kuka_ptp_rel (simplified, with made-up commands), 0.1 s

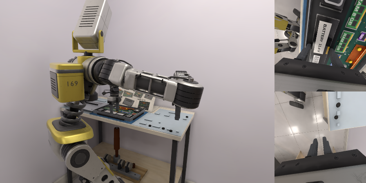R joints 65 68 -65 115 82 -95 -73, 388 -300 132, 0 0 -100, 88 47 0, 18. L joints 93 55 -122 129 -109 66 11, 307 204 34, 0 -1 -100, 92 40 0, 63. Torso joints 365. Base. Camera -273 -786 427, 61 76 -20, 78 -62 3

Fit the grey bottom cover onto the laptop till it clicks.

L: PTP_REL {A1 1.78, A2 2.47, A3 0.49, A4 1.18, A5 1.75, A6 1.34, A7 -2.01}
L: GRIP(22.6)
